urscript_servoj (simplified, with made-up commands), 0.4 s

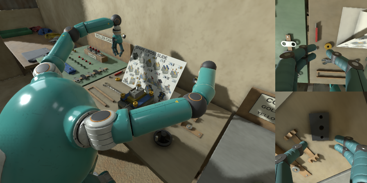R joints 111 61 -73 54 -86 94 -129, 655 -333 896, -1 0 -100, 84 -54 -1, 62, tips 0 -40 146, 12 39 147, -12 39 147. L joints 132 70 -88 69 -72 101 -61, 598 305 1032, 0 0 -100, 1 -100 0, 22, tips 0 20 145, 12 -19 146, -12 -19 147. Torso joints 378. Base. Camera -47 -505 1453, 58 54 -61, 69 -72 2
right: servoj([1.9302, 1.0643, -1.2744, 0.9501, -1.5017, 1.6445, -2.2438])
right: rq_move(130)
right: set_thumb([0.000, -0.040, 0.146])
right: set_index([0.012, 0.039, 0.147])
right: set_middle([-0.012, 0.039, 0.147])
left: servoj([2.3120, 1.2177, -1.5385, 1.2012, -1.2536, 1.7583, -1.0717])
left: rq_move(211)
left: set_thumb([0.000, 0.020, 0.145])
left: set_index([0.012, -0.019, 0.146])
left: set_middle([-0.012, -0.019, 0.147])
set_torso([0.378])
set_base([0.000, 0.000, 0.0000])

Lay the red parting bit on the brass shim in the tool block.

right: servoj([1.9291, 1.0668, -1.2737, 0.9518, -1.5008, 1.6438, -2.2446])
left: servoj([2.3134, 1.2175, -1.5384, 1.2042, -1.2537, 1.7588, -1.0684])
left: set_thumb([0.000, 0.020, 0.146])
left: set_middle([-0.012, -0.019, 0.146])
set_base([0.012, 0.027, -0.0009])
